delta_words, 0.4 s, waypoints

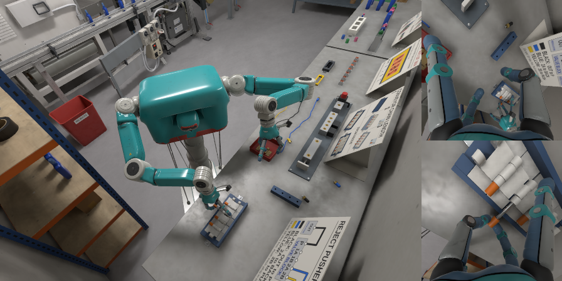R -86 968 424, 13 98 -12, -62 -1 -79, 9, tips 0 -11 124, 91 0 114, 0 11 124, -86 0 116. L 184 793 588, 14 92 -38, 77 -34 -54, 46, tips 0 29 123, 94 0 110, 0 -30 123, -96 0 108. Camera 995, -8 76 64, 99 11 0

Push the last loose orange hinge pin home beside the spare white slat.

R right 4 up 1 near 4 close 9t500505498i501500499m500493497r500500500 L right 0 tipaway 0 open 1t500500500i502500498m500500500r500500500
